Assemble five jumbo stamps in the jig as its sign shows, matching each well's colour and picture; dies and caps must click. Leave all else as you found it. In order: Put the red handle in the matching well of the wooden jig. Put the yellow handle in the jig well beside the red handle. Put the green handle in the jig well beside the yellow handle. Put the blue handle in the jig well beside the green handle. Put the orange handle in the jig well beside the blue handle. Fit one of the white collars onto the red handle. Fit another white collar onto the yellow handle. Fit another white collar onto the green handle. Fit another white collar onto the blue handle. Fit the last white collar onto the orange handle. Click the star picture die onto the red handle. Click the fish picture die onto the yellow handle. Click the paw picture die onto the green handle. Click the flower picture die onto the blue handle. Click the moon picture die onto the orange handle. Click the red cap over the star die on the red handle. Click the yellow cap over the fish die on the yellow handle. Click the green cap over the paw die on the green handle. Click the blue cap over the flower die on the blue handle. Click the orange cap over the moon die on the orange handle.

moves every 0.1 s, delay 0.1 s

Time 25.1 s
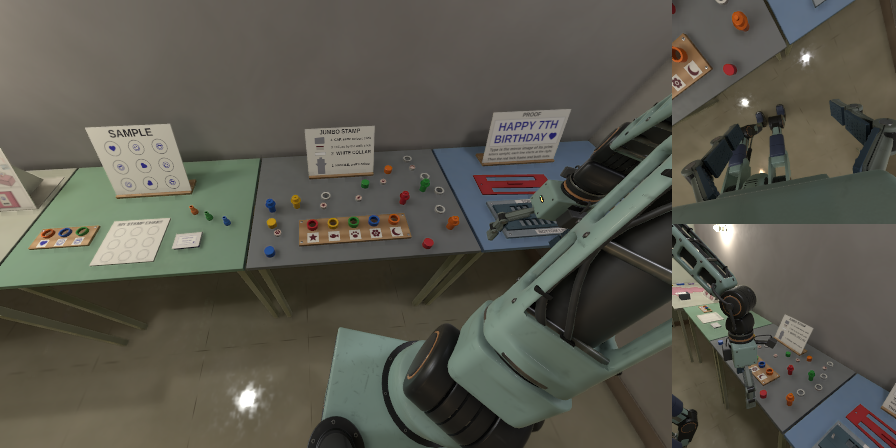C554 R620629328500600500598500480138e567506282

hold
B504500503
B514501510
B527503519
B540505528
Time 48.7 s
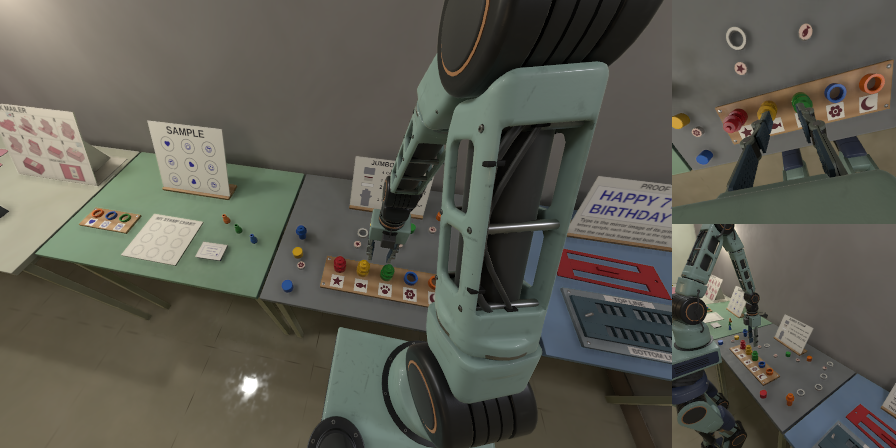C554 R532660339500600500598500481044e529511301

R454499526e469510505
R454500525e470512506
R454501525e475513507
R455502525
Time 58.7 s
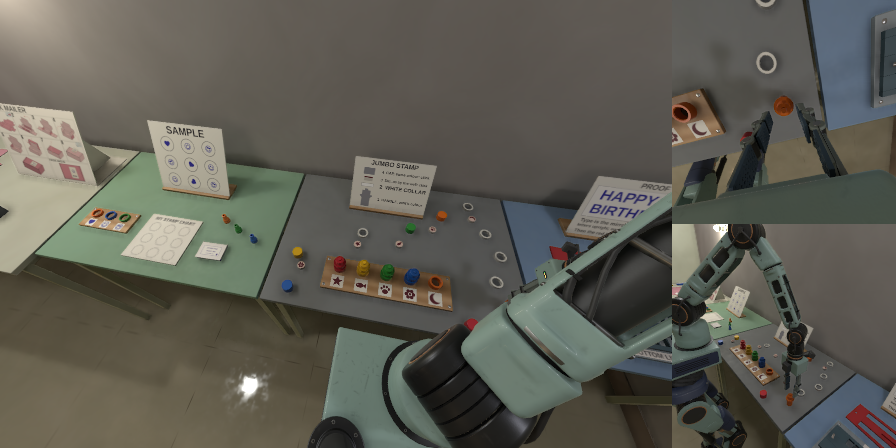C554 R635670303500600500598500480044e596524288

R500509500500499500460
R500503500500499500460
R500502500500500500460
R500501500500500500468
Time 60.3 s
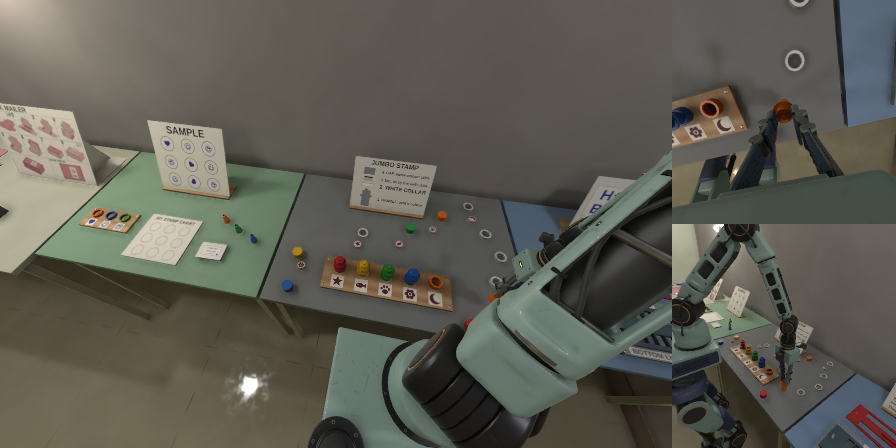C554 R618663311501600500598499481025e580515290

R457493517
R457495516
R457498517
R458500517
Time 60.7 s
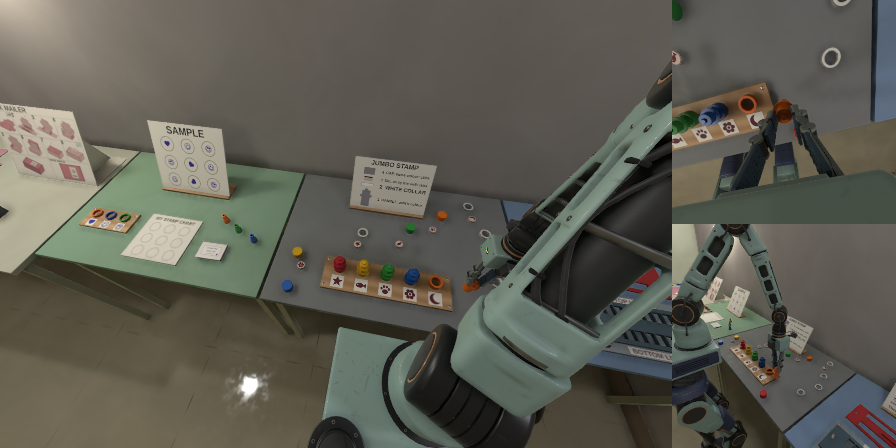C554 R599660318500600500598500480025e568511293

R463504514
R471508511
R484509506
R495507502
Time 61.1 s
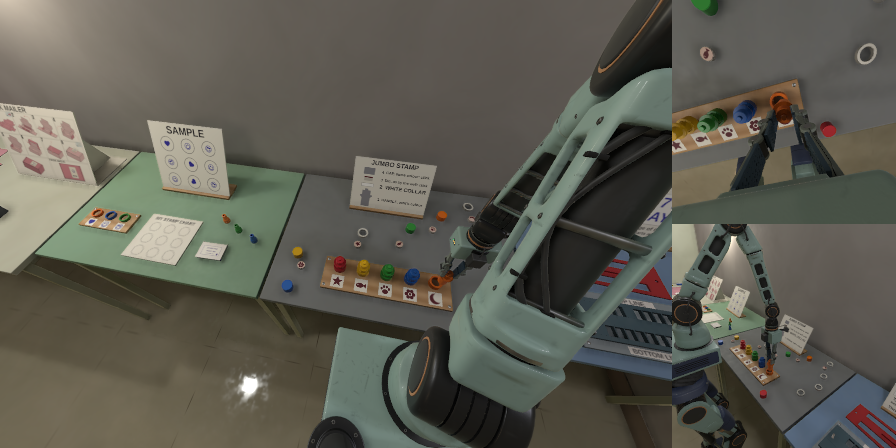C554 R584662324500600500598500481025e562512298

R500504500
hold
hold
hold
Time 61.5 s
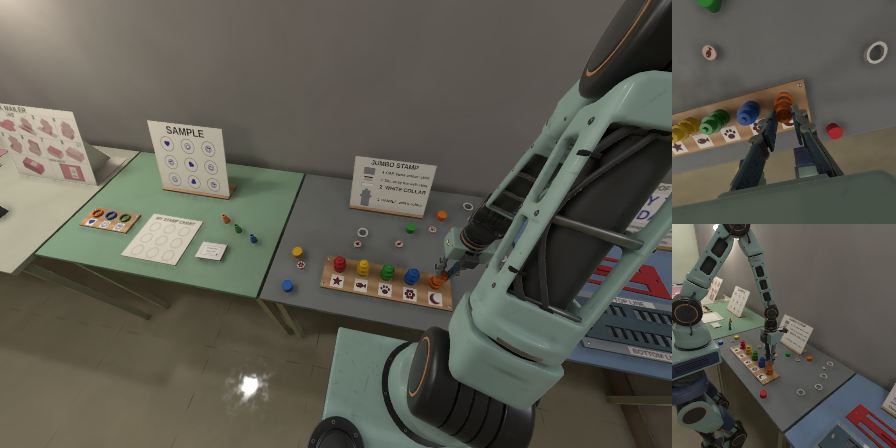C554 R584664324500600500598500481025e563512298

hold
R501504501500500500504
R501508502
R501510501
R500510500
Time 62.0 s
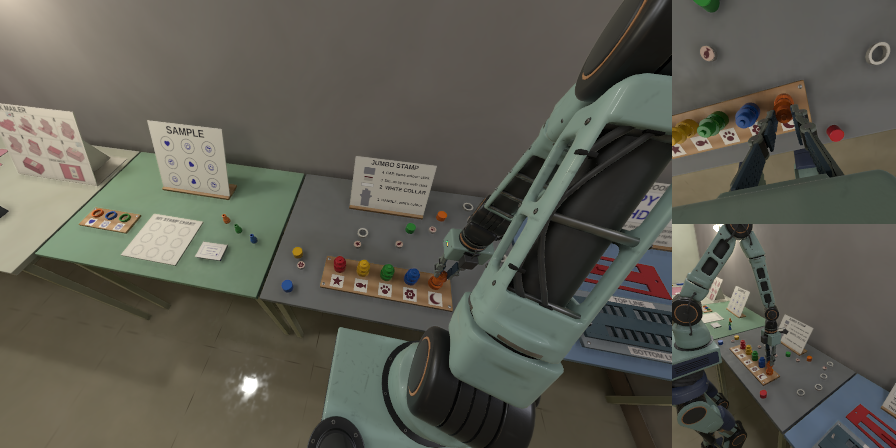C554 R584667324500600500598500481026e565514301

R500511500
R500512500500500500518
R500508500
hold
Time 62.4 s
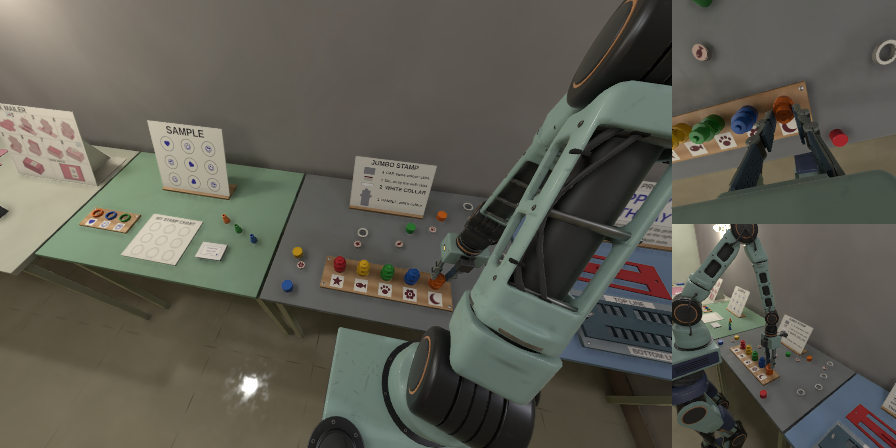C554 R584671324500600500598500481043e567517304

hold
hold
hold
R500491500
R502482503501501500514
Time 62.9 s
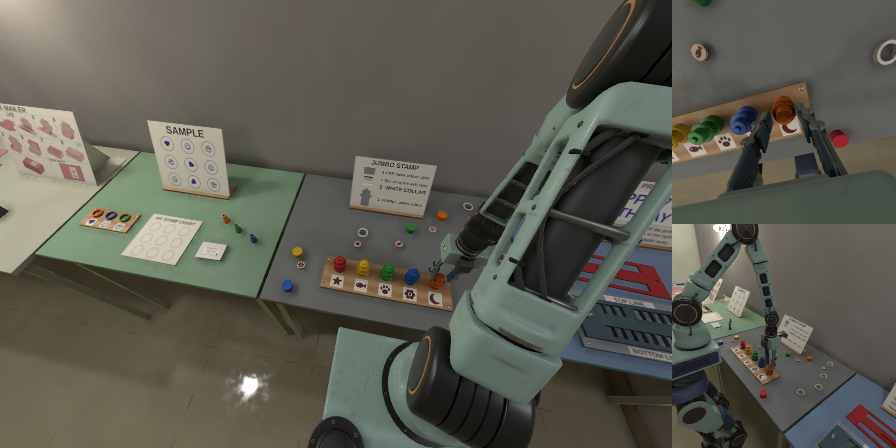C554 R584671324500600500598500481044e566516303

R511479516502501499500e489490492
R521481531503501499500e493497499
R527490542503501499500
R529498544503501499500
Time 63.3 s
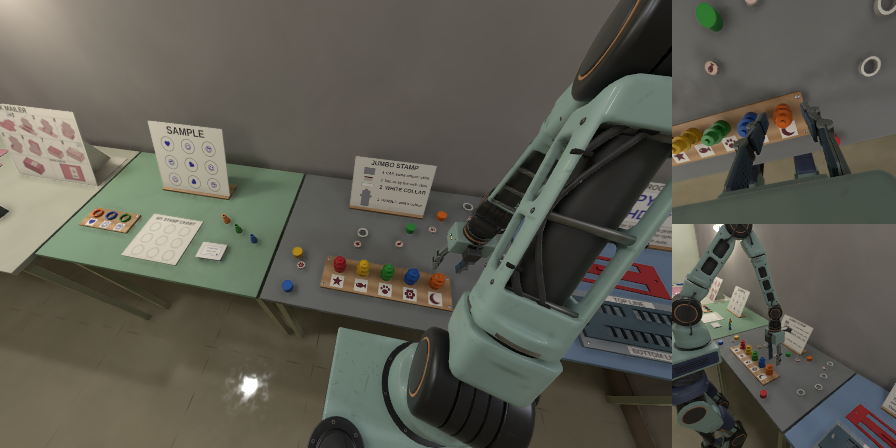C554 R591663334501600503598500479058e564515302

R530503545504501499500
R530505545504501499500
R530506544504501499500
R530507545505501499500
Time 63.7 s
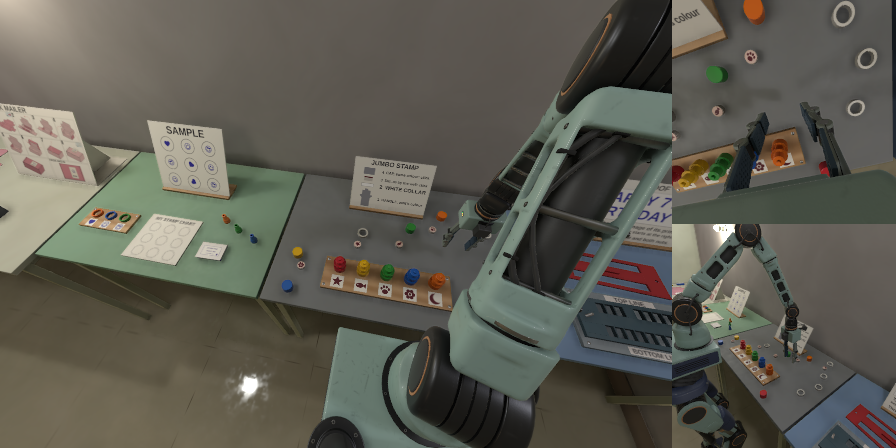C554 R604664353502600508597500478058e570524310

R530508545505501499500
R530509544505501499500
R530509545505501498500
R530510545504501498500
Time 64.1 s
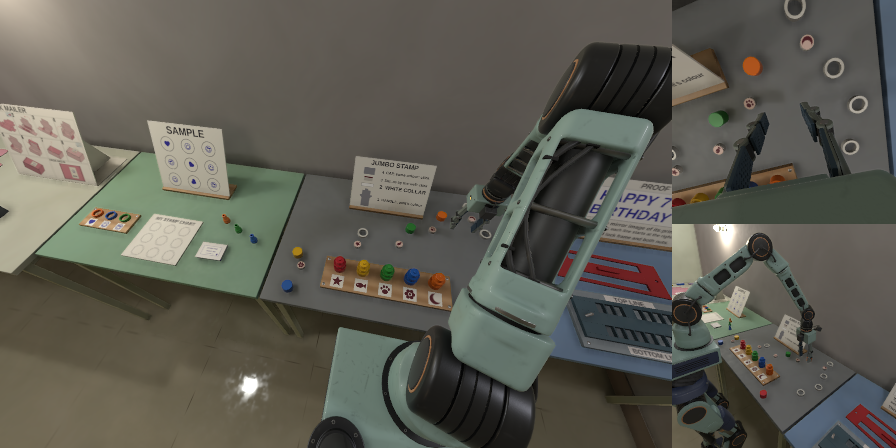C554 R617668372503599514597500476058e577536317

R530511544504501499500
R530512544504501499500
R531512544503501499500
R529513543
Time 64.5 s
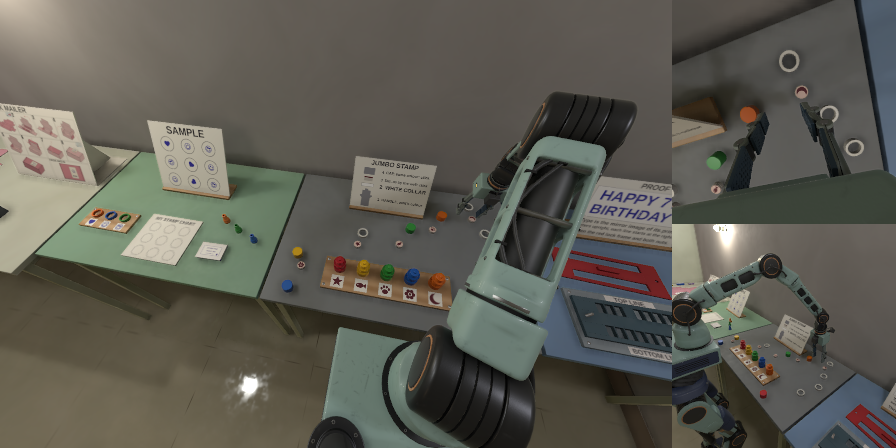C554 R630672392504598518597500475058e583555325

R526514539501501499500
R521514531501502499500
R512511517
R505508506
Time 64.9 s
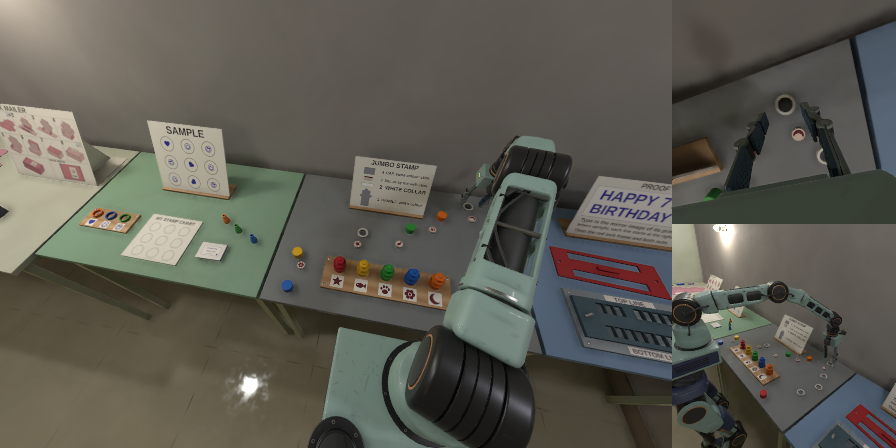C554 R640678406505598517596500473058e588578328

R501503501
hold
hold
R500500501
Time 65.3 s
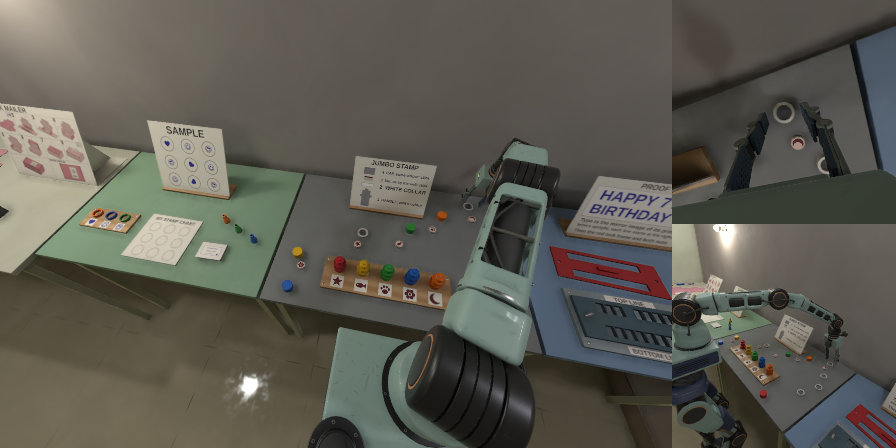C554 R640680407505598518596500473058e588579328

hold
hold
hold
R500508501
R500516502
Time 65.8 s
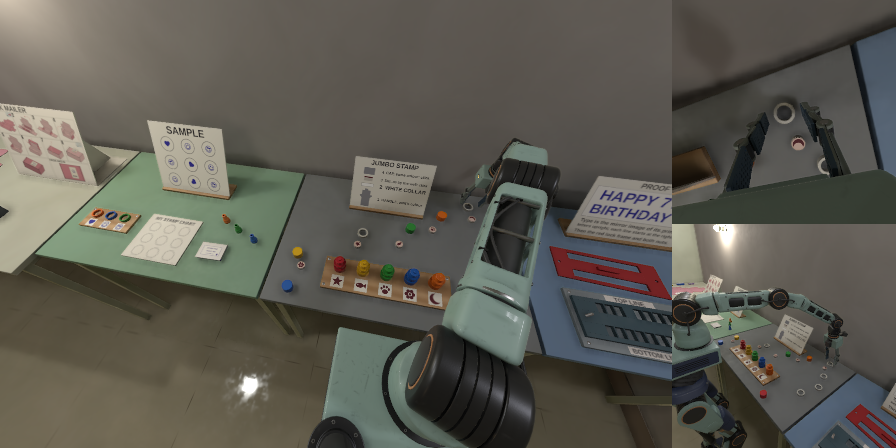C554 R640680407505598519596500473058e588580329

R500516501
R500508501500500500460
R500503501500500500460
R500502500500500500460
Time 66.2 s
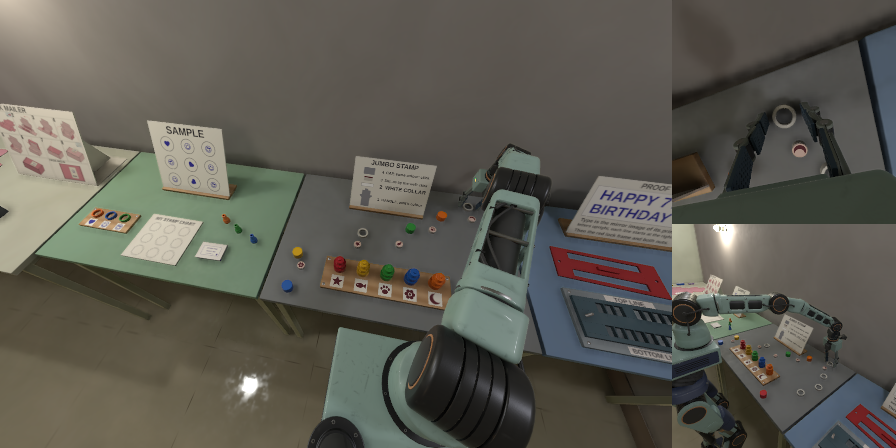C554 R640685408505598518596500473052e588585329

R500502500500500500460
R500501500500500500490
R500501500500500500490
R500501500500500500490
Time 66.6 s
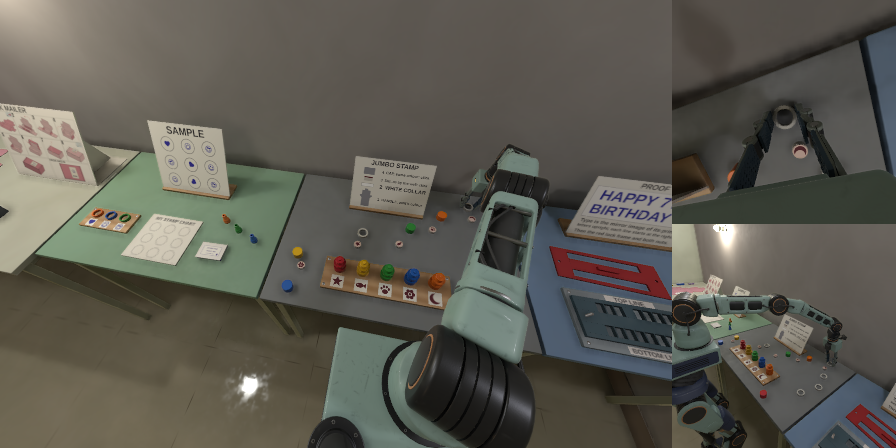C554 R640686408505598518596500473039e588586329

hold
hold
R500494500
R497487499
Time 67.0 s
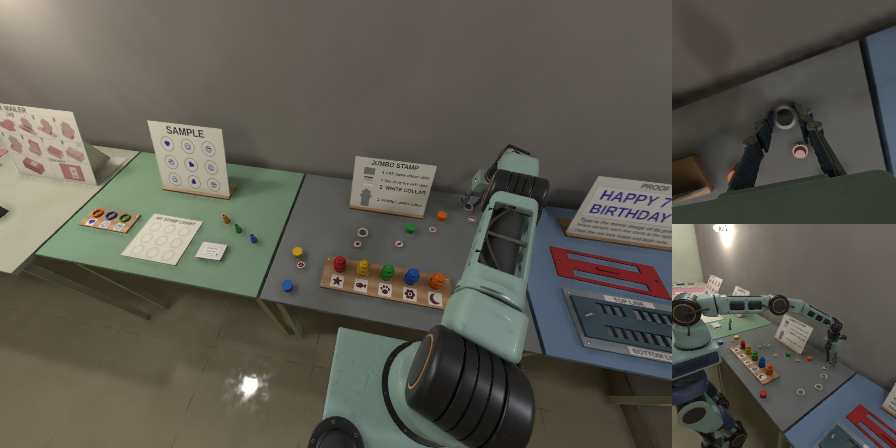C554 R640686408505598518596500473038e588585329

R486483494
R474484487500499500500
R465486482
R457488477
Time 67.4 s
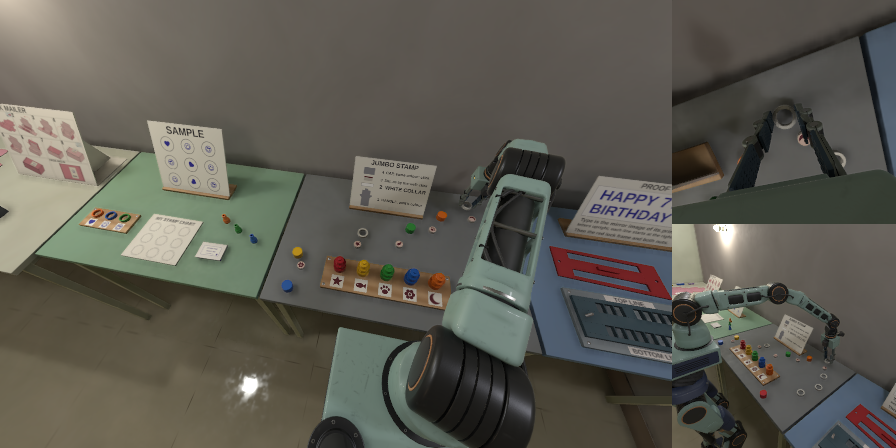C554 R633679404506598519596500474038e583564329

R453490474499499501500
R452491474
R451492474
R451493474499499500500
